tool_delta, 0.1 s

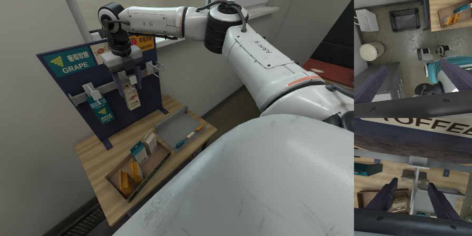R -200 335 484, -9 99 11, 74 0 68, 73. L -324 -6 -130, 0 100 0, 72 0 69, 128. Base. Head -44 47. Camera 620, 0 73 69, 100 0 0

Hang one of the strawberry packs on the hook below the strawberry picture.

R455500488500500500500 L500500500 B500500500
